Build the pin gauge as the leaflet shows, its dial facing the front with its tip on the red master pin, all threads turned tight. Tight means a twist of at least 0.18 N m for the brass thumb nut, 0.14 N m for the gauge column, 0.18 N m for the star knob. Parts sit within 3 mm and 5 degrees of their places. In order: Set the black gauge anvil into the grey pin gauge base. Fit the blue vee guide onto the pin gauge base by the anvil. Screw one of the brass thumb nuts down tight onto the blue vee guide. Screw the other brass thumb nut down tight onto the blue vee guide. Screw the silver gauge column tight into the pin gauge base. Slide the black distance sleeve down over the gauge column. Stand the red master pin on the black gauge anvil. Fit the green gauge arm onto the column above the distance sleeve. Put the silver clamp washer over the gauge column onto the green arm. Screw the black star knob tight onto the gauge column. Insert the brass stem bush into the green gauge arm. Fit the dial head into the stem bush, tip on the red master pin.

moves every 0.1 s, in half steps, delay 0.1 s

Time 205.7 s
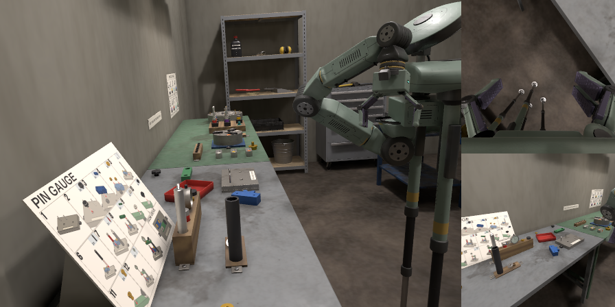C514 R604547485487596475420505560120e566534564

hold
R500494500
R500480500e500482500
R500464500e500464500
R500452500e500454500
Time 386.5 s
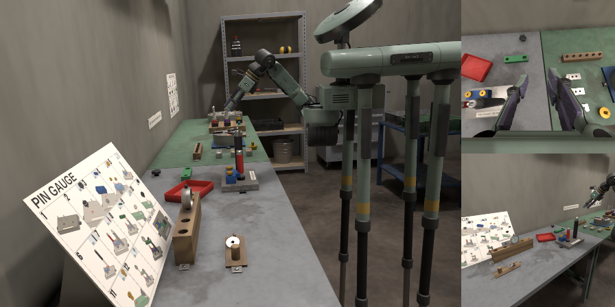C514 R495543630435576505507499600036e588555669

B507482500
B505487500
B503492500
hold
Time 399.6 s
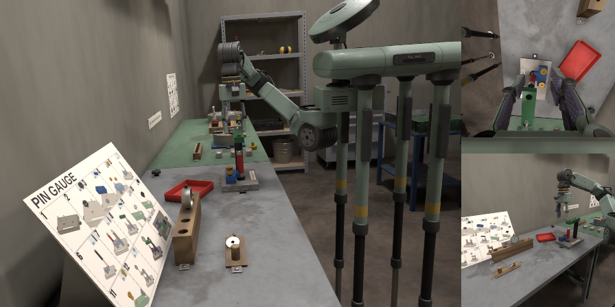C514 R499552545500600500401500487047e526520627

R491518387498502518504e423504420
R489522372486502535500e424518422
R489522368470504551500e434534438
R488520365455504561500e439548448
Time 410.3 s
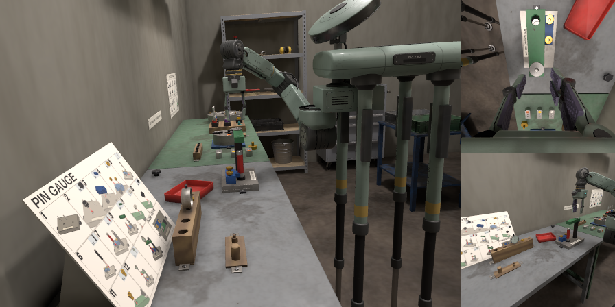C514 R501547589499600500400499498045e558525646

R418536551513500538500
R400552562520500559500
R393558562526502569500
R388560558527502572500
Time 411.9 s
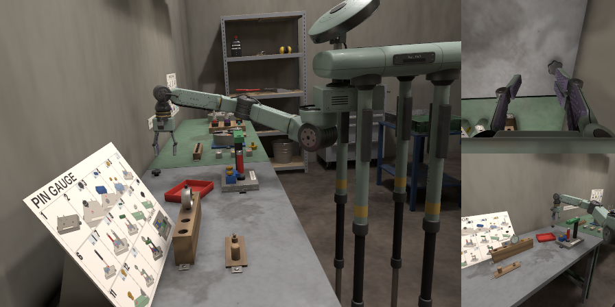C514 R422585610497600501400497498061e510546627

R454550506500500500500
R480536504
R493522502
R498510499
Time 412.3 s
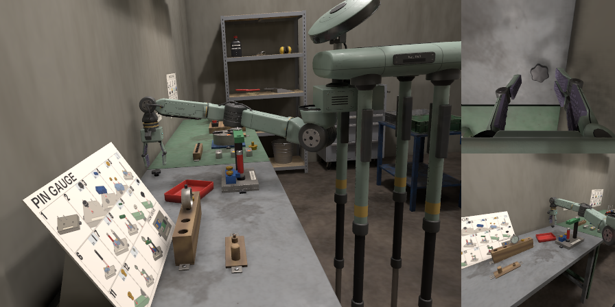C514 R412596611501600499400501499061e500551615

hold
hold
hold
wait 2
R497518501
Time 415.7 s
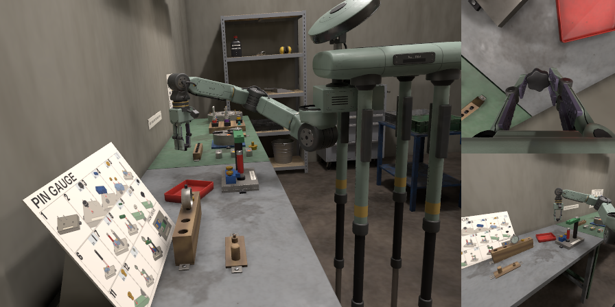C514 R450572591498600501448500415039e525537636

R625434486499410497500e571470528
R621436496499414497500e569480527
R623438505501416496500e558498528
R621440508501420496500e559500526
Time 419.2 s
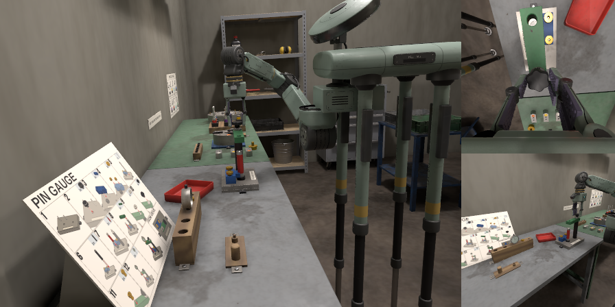C514 R502553587501600501402500518039e559526647

R497504497499622502500e502502501
R495504496499622502500e497504501
R495504496499620502500e499502502
R495504496499620502500e499502502
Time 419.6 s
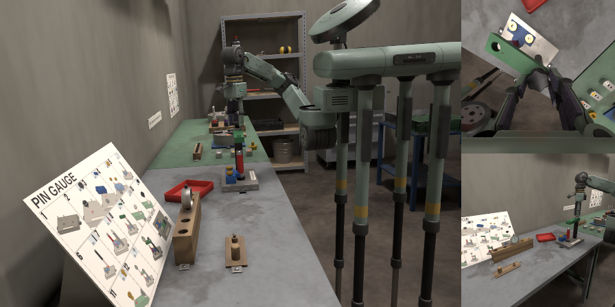C514 R502553587501600500450500586039e559526647

R494504498499622502500e502502501
R494504498501620503500e499504502
R494504498501618503500e497504501
R494504498501620503500e502498501
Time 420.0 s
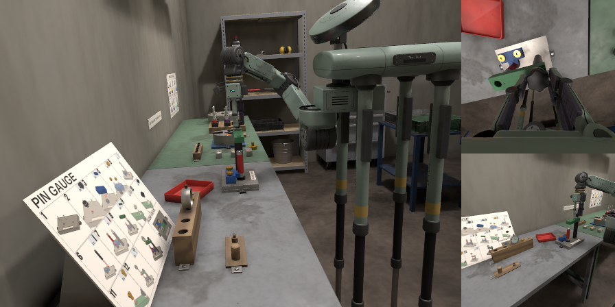C514 R502553587501600500533500594039e560527647

R494504500501620503500e500500500
R496504501500620500500e500500500
R496504501500618500500e497504501
R496504501500618500500e499502502
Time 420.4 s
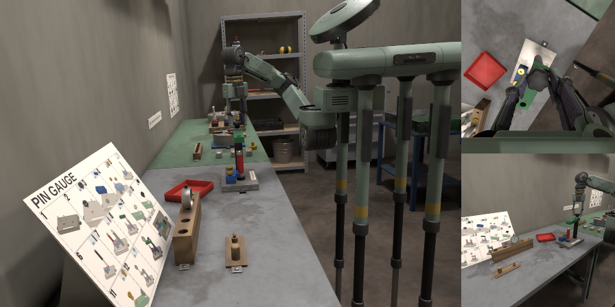C514 R502553587500600500594500534039e560527647

R496504501500612500500e504496499
R497504501500574500500
R497504501500528500500e504498499
hold
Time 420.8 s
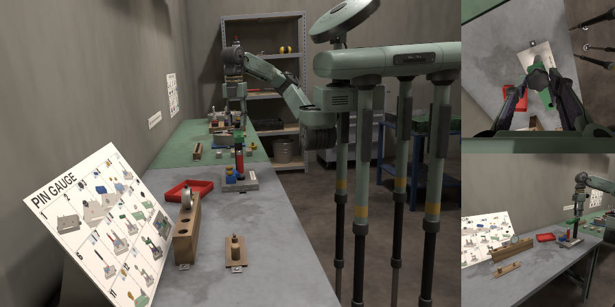C514 R502553587500600500593500464039e561525647

hold
R497504501500450500517e492510504
R497504501500400500500e479524508
R497504501500380500500e476526509
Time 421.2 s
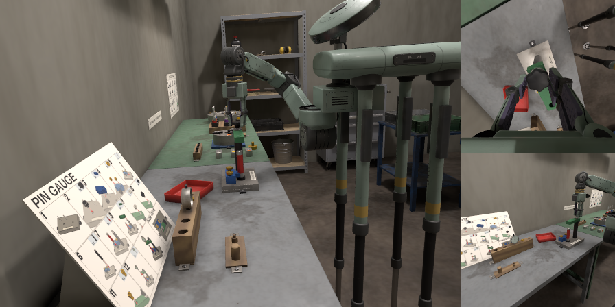C514 R502553587500600500596500473039e560526647

R500502500500380500500e489510503
R501498498500376500500e496502501
R500498500502376501500e502500501
R499500502499378502500e499504502
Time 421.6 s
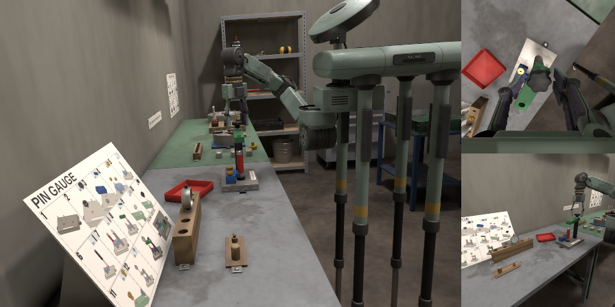C514 R502553587500600500581500559056e557529648

R502500501500376500500e502500501
R502500501500376500500e500502500
R500500500500378500500e503498499
R500500500500378500500e497502501
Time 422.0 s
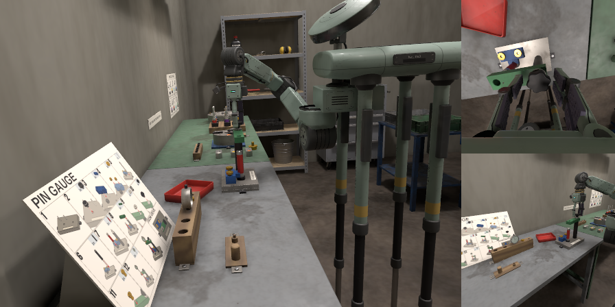C514 R502553587500600500505500600056e557530648

R500500500500378500500e500498500
R500500500500376500500e497504501
R500500500500376500500e500500500
R500500500500378500500e498502499
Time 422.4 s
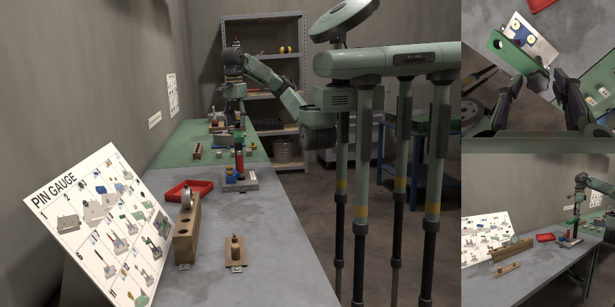C514 R502553587500600500425500567056e556530648

R500500500502376501500e503496499
R500498500500376500500e507492498
R502498501500378500500e502498501
R502500501500380500500e502500501
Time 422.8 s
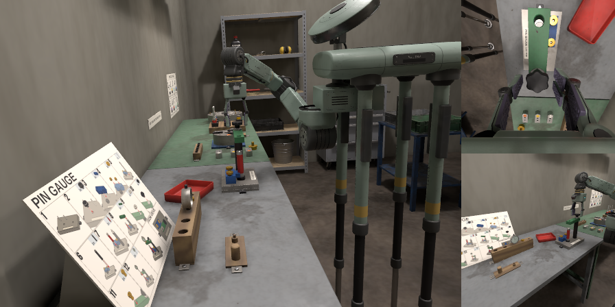C514 R502553587500600500402500482056e557529648

R500500500500380500500e497504501
R500500500500380500500e503498499
R499500502500378500473e498502499
R499500502502378501500e500498500
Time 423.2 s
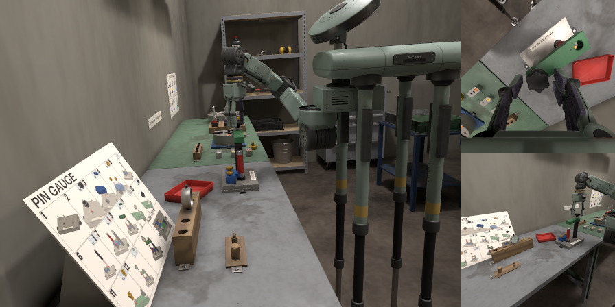C514 R502553587500600500452500413056e557530648

R500500500500392500500e498500499
R501500498500478500500
R500500500500568500500e525476494
R500500500500614500500e514486496
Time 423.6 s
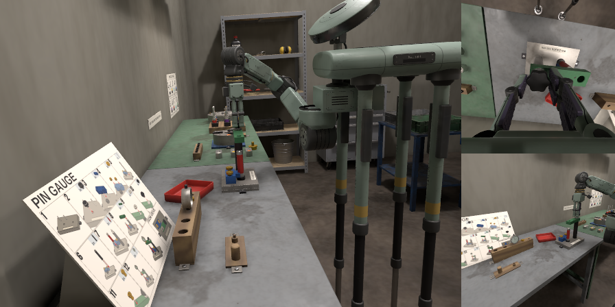C514 R502553587500600500511500401040e558529648

R500500500500622500500e505494497
R500500500500622500500e500500500
R500500500500622500500e497502501
R498500499500622500500e500500500
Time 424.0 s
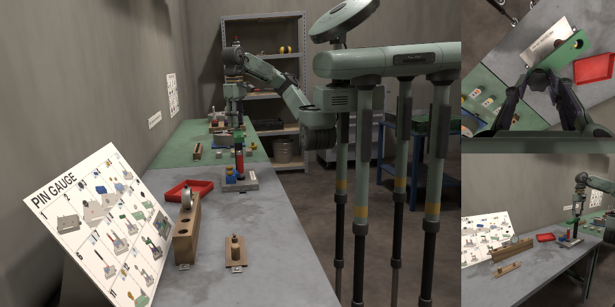C514 R502553587500600500431500427039e560527647

R498500499500622500500e500500500
R500500500500622500500e500500500
R500500500500622500500e499502502
R500500500500622500500e502500501
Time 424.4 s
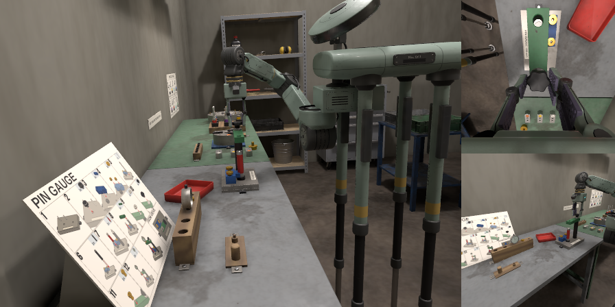C514 R502553587500600500400500508039e560527647

R498500499500624500500e500500500
R498500499500624500500e497502501
R500500500499622502500e499502502
R500500500499622502500e502502501
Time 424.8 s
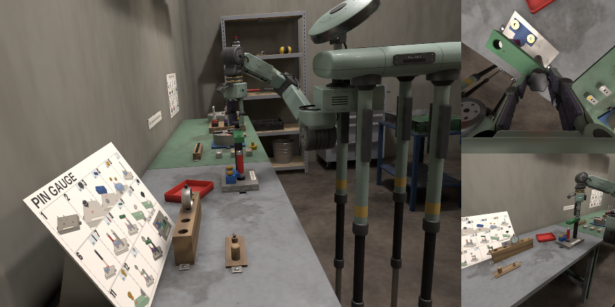C514 R502553587500600500444500583039e560527647

R500500500500624500500e502500501
R500500500500624500500e500500500
R500500500500622500500e500500500
R500500500500624500500e500500500
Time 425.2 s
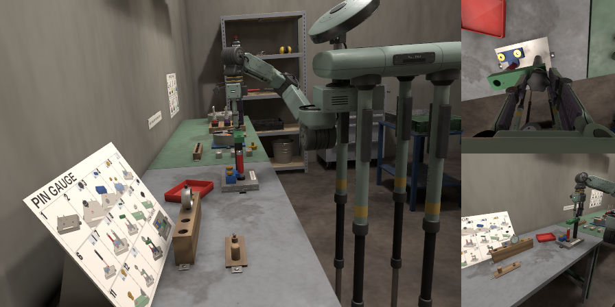C514 R502553587500600500529500596039e560527647

R500500500500622500500e502500501
R500500500500620500500e502500501
R500500500500622500500e499504502
R500500500500624500500e502500501
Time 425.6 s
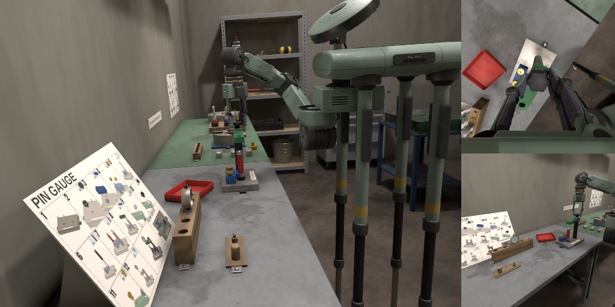C514 R502553587500600500593500537039e560526647

R500500500500616500500e497504503
R500500500500574500500e495506503
R500500500500530500500
hold
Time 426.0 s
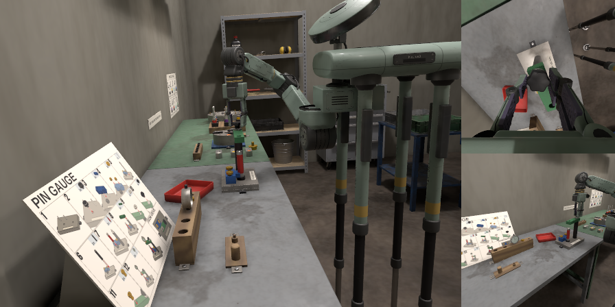C514 R502553587500600500593500463039e559527647

hold
R500500500500450500518e504498501
R500500500500400500500e496508505
R500500500500376500500e485516506
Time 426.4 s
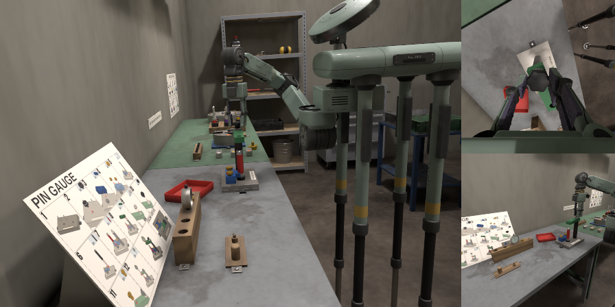C514 R502553587500600500596500473039e560527647

R500500500500378500500e485516506
R498500499500376500500e497506503
R500500500500376500500e497504501
R500500500500378500500e500500500
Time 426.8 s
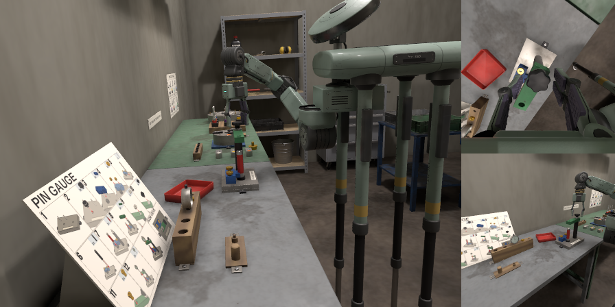C514 R502553587500600500581500558057e557529648

R500500500500376500500e500500500
R500500500500378500500e502500501
R500500500499380502500e497504501
R500500500499380502500e502500501
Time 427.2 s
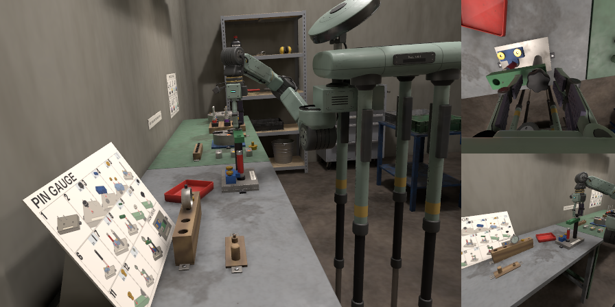C514 R502553587500600500504500600057e557530648

R500500500502378501500e504496499
R500500500502378501500e501498498
R500500500500378500500e500500500
R500500500500376500500e498502499
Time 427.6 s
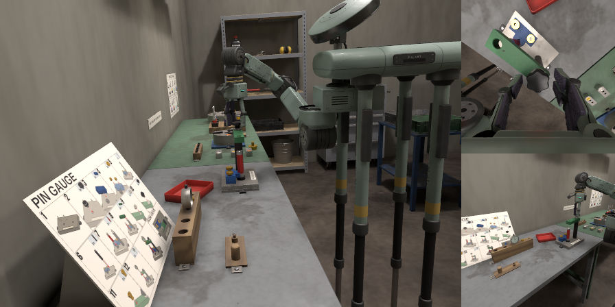C514 R502553587500600500426499567057e557530648

R500500500500376500500e502500501
R500500500500378500500e498500499
R500500500501378498500e500498500
R500500500502378501500e498502499
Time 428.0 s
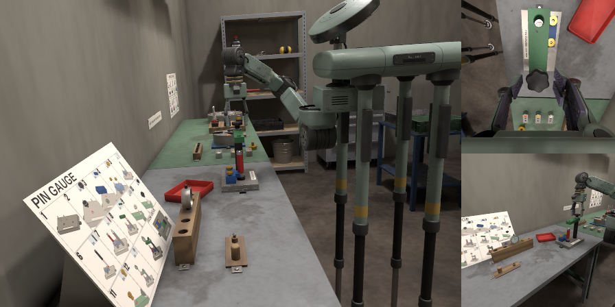C514 R502553587500600500401500483057e557530648

R500500500502376501500e500500500
R500500500500378500500e497502501
R500500500501376498473e500498500
R500500500500380500500e498502499
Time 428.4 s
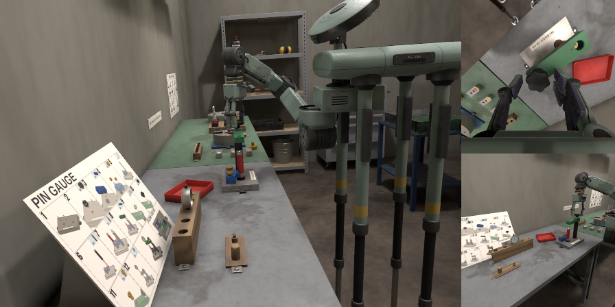C514 R502553587500600500452500412057e557530648

R500500500500394500500e497504501
R500500500500476500500
R500500500500568500500e530468491
R500500500500614500500e521480494
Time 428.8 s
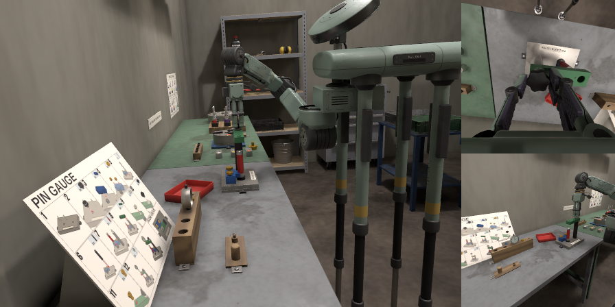C514 R502553587500600500511500401040e557529648

R500500500500624500500e507492498
R500500500500624500500e500500500
R500500500500622500500e497502501
R500500500500624500500e498502499
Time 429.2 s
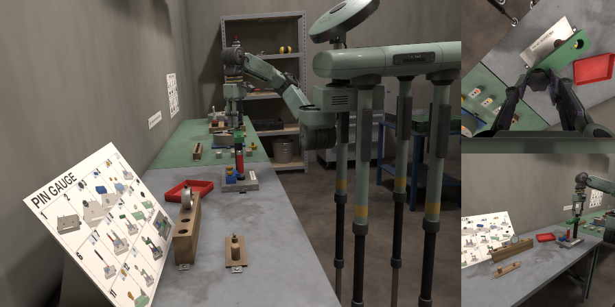C514 R502553587500600500432500427039e560526647

R500500500500622500500e500500500
R498500499500620500500e500500500
R498500499500624500500e497502501
R498500499499622502500e502500501
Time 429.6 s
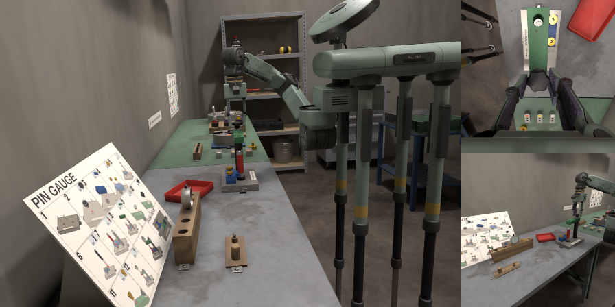C514 R502553587500600500400500508039e560527647

R498500499500622500500e500500500
R498500499500624500500e497502501
R498500499499624502500e499502502
R498500499499624502500e501502503
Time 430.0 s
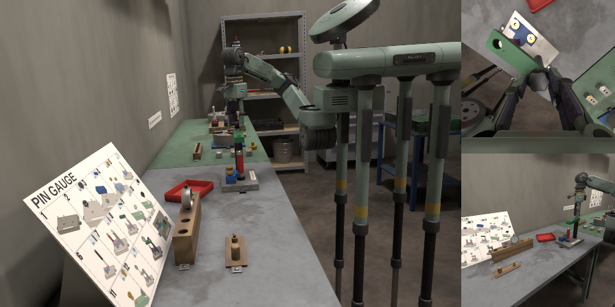C514 R502553587500600500444500583039e560527647

R498500499499624502500e502500501
R500500500500622500500e502500501
R499500502499620502500e502502501
R499500502499624502500e500502500
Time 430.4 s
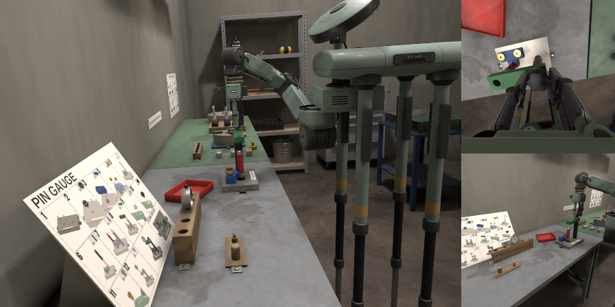C514 R502553587500600500529500596039e560527647

R500500500500622500500e500500500
R500500500500622500500e500500500
R500500500500620500500e499502502
R500500500500622500500e502500501
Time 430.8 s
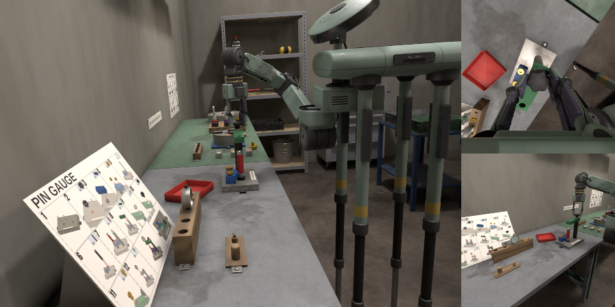C514 R502553587500600500593500536039e560527647

R500500500499616502500e497504501
R500500500499576502500e495508503
hold
hold
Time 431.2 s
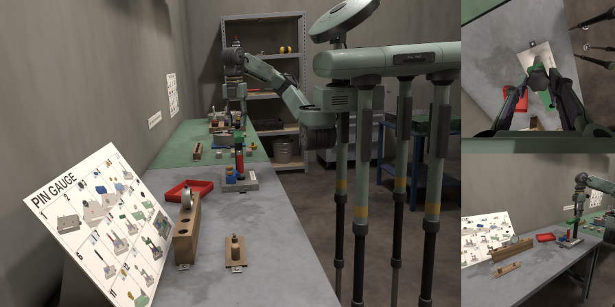C514 R502553587500600500593500463039e559527647

hold
R500500500500450500518e506496500
R500500500500400500500e497504501
R500500500499378502500e488516504
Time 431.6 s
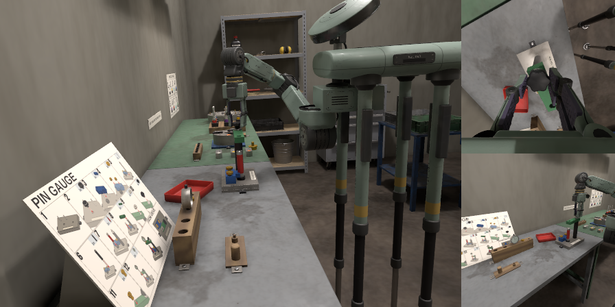C514 R502554587500600500596500473040e559527647

R500500500499376502500e485518506
R500500500500380500500e496504501
R500500500500380500500e498502499
R500500500500378500500e500500500
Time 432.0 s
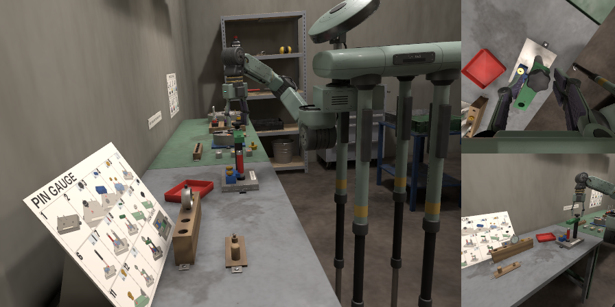C514 R502553587500600500581500558057e557530648

R500500500500376500500e497502501
R500500500502376501500e502498501
R500500500500376500500e500500500
R500500500500378500500e502500501
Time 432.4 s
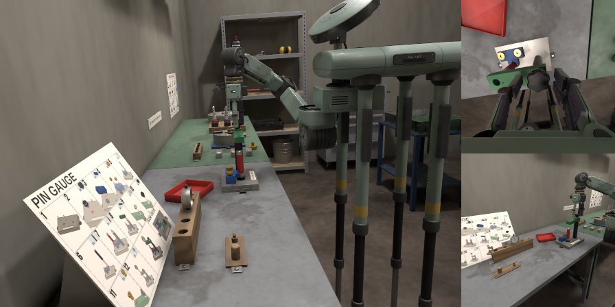C514 R502554587500600500505500600057e557530648

R500500500500378500500e499504502
R500500500500378500500e502500501
R500500500500378500500e504496499
R500500500500378500500e502498501
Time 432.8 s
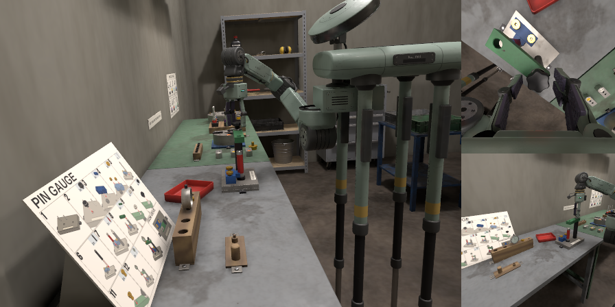C514 R502554587500600500425500566057e557530648

R500500500500378500500e500500500
R500500500500376500500e498502499
R500500500500376500500e500500500
R500500500500376500500e499502502
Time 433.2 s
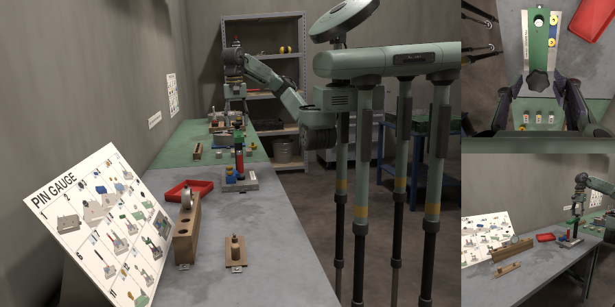C514 R502554587500600500401500483057e557530648

R499500502500376500500e500500500
R500500500500376500500e500502500
R500500500502378501473e500498500
R500500500502380501500e497502501
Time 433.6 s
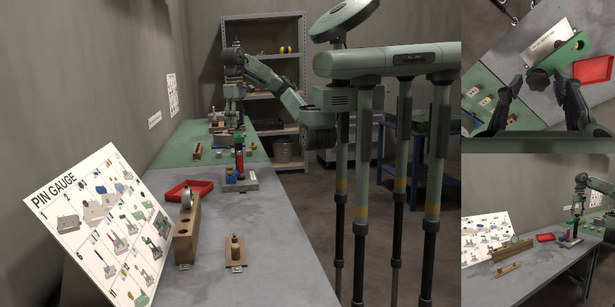C514 R502554587500600500452500412057e557530648

R500500500500392500500e497502501
R500500500500476500500
R500500500500568500500e530468491
R500500500500614500500e517482493
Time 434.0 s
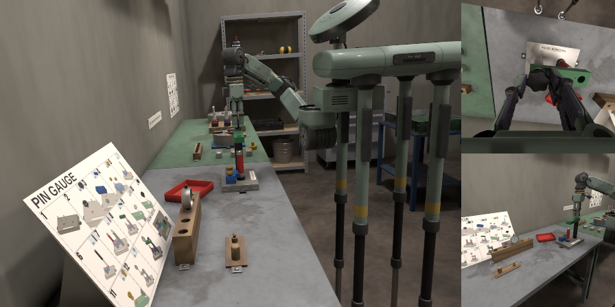C514 R502554587500600500511500401040e558529648

R500500500500622500500e503498499
R500500500500622500500e499502502
R500500500500624500500e500500500
R500500500500622500500e502500501
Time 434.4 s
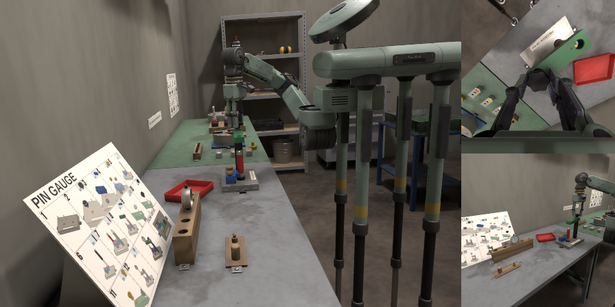C514 R502554587500600500432500427039e560527647

R500500500500622500500e500500500
R500500500500622500500e502500501
R500500500499622502500e499502502
R500500500499620502500e502500501
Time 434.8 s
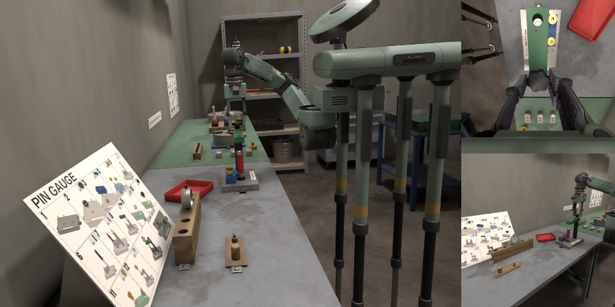C514 R502554587500600500400500508039e560527647

R498500499499620502500e500500500
R498500499499622502500e497504501
R498500499499624502500e499502502
R498500499499622502500e502500501
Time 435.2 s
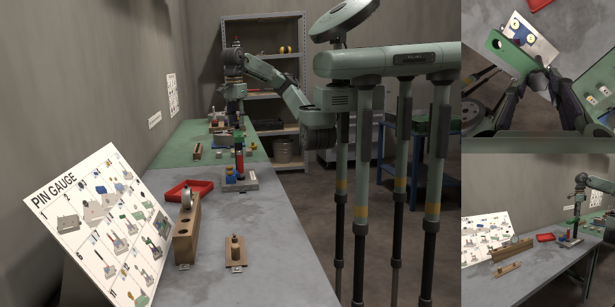C514 R502554587500600500444500583039e560527647

R498500499499622502500e503500499
R498500499499624502500e502502501
R500500500499622502500e500500500
R500500500500620500500e499502502
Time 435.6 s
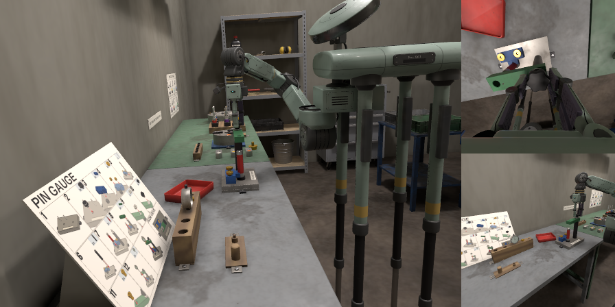C514 R502554587500600500530500595039e560527647

R498500499500622500500e500500500
R500500500500624500500e500500500
R500500500500622500500e499502502
R500500500500622500500e500500500
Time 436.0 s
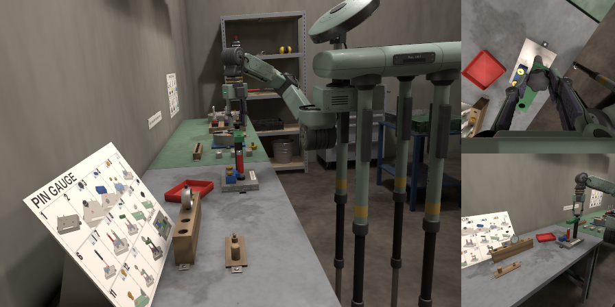C514 R502554587500600500593500537039e560527647

R500500500500612500500e497504501
R500500500500572500500e493508502
R500500500500530500500
hold
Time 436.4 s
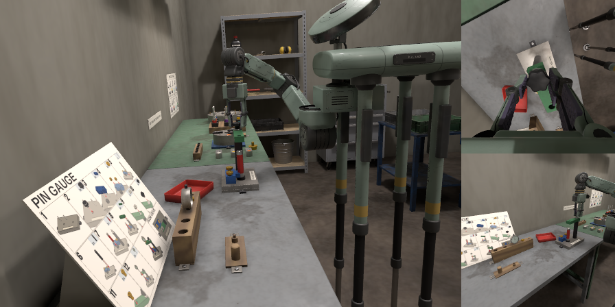C514 R502554587500600500593500463039e559528647

hold
R500500500500450500517e505494497
R500500500500400500500e496504501
R500500500500380500500e486514504
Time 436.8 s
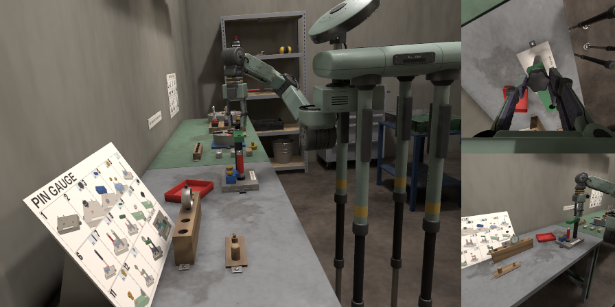C514 R502554587500600500597500474039e560527647

R500500500500376500500e484516505
R500500500500376500500e495506503
R500500500500376500500e497502501
R500500500502380501500e502500501
